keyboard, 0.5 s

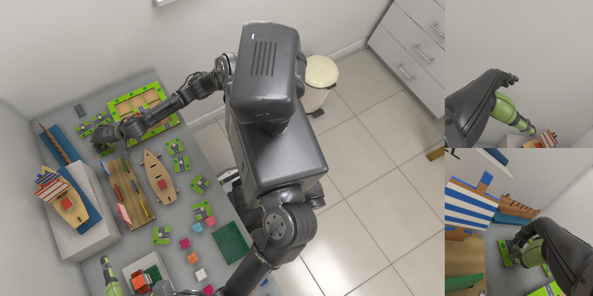R -475 1105 460, -36 93 1, -93 -36 0, 12, tips 15 33 124, 23 60 125, 6 59 126, -10 40 66, -21 39 60. L -270 625 -25, -76 28 59, 65 26 71, 96, tips 15 12 123, 21 -106 124, 4 -106 125, -13 -107 122, -28 -104 102. Base. Camera 1136, 0 93 38, 100 0 0

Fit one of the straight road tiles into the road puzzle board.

R> f2 x12 thumb 1 8 -2 index -1 -3 -1 middle 0 -4 -2 ring 0 0 -3 little 0 0 -3
